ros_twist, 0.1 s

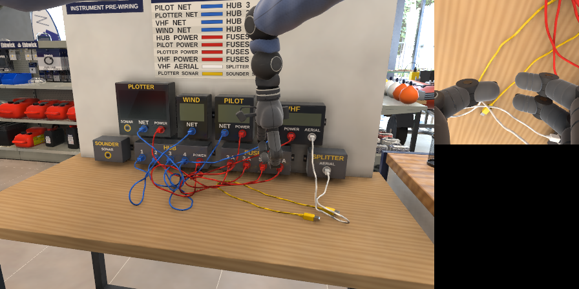R 712 -464 125, 3 -9 -100, 96 28 1, 17, tips 0 -20 159, 15 19 160, -15 19 160. Base. Camera -103 -538 413, 93 26 -28, 27 -96 0

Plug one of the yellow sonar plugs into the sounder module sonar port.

twist: {linear: {x: -0.099, y: -0.184, z: -0.107}, angular: {x: 0.01, y: 0.07, z: -0.74}}
gripper: {position: 0.017}
thumb: {thumb_x: 0.000, thumb_y: 0.000, thumb_z: 0.000}
index: {index_x: 0.000, index_y: 0.000, index_z: 0.000}
middle: {middle_x: 0.000, middle_y: 0.000, middle_z: 0.000}
cmd_vel: {linear: {x: 0.000, y: 0.000}, angular: {z: 0.00}}
